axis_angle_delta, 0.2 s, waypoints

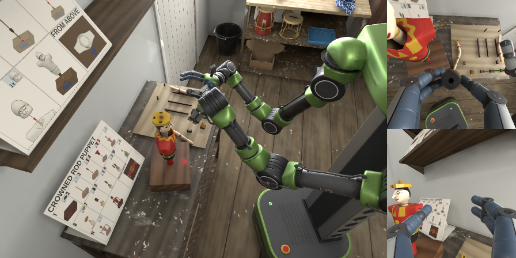R 600 -431 1075, 96 17 21, 17 -99 0, 74, tips 0 -46 146, 12 45 146, -12 45 146. L 585 -261 1065, 36 -28 -89, -52 -85 6, 25, tips 0 22 144, 12 -20 146, -12 -21 146. Base. Camera 662 423 1877, -6 -60 -80, -99 14 -4

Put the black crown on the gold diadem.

right gripper: 7.5; index: 0.0 0.1 0.0; middle: 0.0 0.1 0.0
left position: 1.6 0.8 6.2; rotation: -0.16 0.70 0.69 1.4; gripper: 1.0; thumb: 0.0 -2.0 -0.8; index: 0.0 1.7 -0.6; middle: 0.0 1.9 -0.7
base: 0.0 0.0 0.0
